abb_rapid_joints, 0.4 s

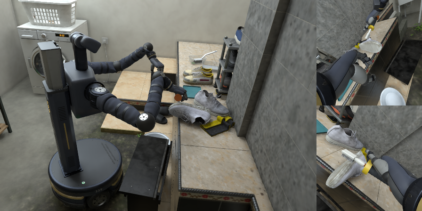R joints 83 73 -61 122 53 -94 65, 518 -377 833, 17 -12 -98, 89 -42 20, 0, tips 65 96 79, 22 51 88, 5 47 83, -12 44 78, -29 46 70. L joints 77 10 -42 80 84 -88 -11, 543 -54 856, -10 -18 -98, -26 95 -14, 34, tips 15 -22 124, 24 -71 126, 7 -71 125, -10 -40 66, -21 -39 60. Torso joints 398. Base. Camera -285 -1327 1564, 48 70 -53, 85 -53 6
T_ROB_R: MoveAbsJ [83.2,72.6,-61.3,121.7,52.8,-94.2,64.6], vmax, fine, tool0;
T_ROB_R: g_MoveTo 0.0;
T_ROB_R: Set_thumb [64.8,96.4,79.3];
T_ROB_R: Set_index [21.8,50.6,88.2];
T_ROB_R: Set_middle [5.1,47.1,83.0];
T_ROB_R: Set_ring [-11.6,44.3,77.7];
T_ROB_R: Set_little [-29.2,46.2,69.9];
T_ROB_L: MoveAbsJ [76.7,10.2,-42.2,79.9,84.2,-88.1,-10.9], vmax, fine, tool0;
T_ROB_L: g_MoveTo 34.3;
T_ROB_L: Set_thumb [15.0,-22.0,124.4];
T_ROB_L: Set_index [23.6,-71.2,125.6];
T_ROB_L: Set_middle [6.7,-71.4,125.5];
T_ROB_L: Set_ring [-10.0,-40.3,66.2];
T_ROB_L: Set_little [-21.1,-38.9,59.8];
Set_torso [397.9];
Set_base [0.0,0.0,0.0];

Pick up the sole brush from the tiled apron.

T_ROB_R: MoveAbsJ [83.2,72.6,-61.3,121.6,52.9,-94.2,64.6], vmax, fine, tool0;
T_ROB_R: Set_thumb [64.1,95.4,80.0];
T_ROB_R: Set_index [21.8,48.9,84.2];
T_ROB_R: Set_middle [5.1,46.4,77.3];
T_ROB_R: Set_ring [-11.6,44.0,73.4];
T_ROB_R: Set_little [-29.3,46.5,68.7];
T_ROB_L: MoveAbsJ [76.7,10.2,-42.3,79.8,84.2,-88.1,-11.0], vmax, fine, tool0;
T_ROB_L: Set_thumb [15.1,-22.7,124.5];
T_ROB_L: Set_index [23.5,-70.7,125.7];
T_ROB_L: Set_ring [-10.0,-40.4,65.7];
T_ROB_L: Set_little [-20.9,-39.3,59.6];
Set_base [8.2,-0.2,-2.1];
